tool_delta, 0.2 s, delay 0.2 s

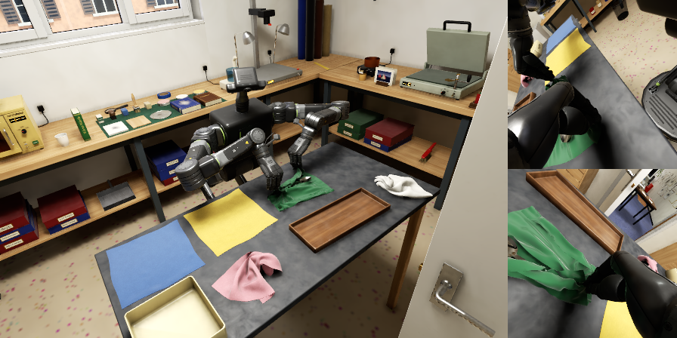R 34 760 1038, 0 100 0, 59 0 -81, 0, tips 14 45 125, 22 51 126, 4 47 125, -13 47 122, -28 49 109. L 139 782 1235, -1 100 0, 80 0 59, 0, tips 12 -51 121, 21 -44 124, 1 -52 126, -12 -47 122, -28 -49 110. Base. Camera 823, -4 54 84, 100 8 0

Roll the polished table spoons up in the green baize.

R499498498500500500500t506537481i496477489m501491495r500500500l500500500 L500500500500500500500t507475486i497516492m503512494r500500500l500499499 B500500500
